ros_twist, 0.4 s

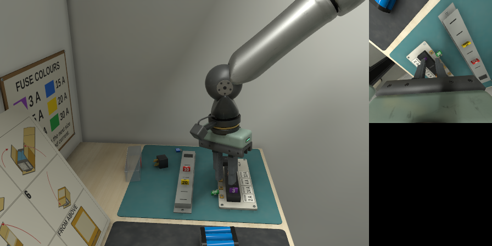R 550 -102 57, -7 0 -100, 83 -56 -6, 24. Camera 603 585 464, 6 -93 -37, -100 -7 1

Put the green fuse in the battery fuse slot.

twist: {linear: {x: 0.059, y: -0.019, z: -0.003}, angular: {x: -0.21, y: 0.19, z: -1.67}}
gripper: {position: 0.024}
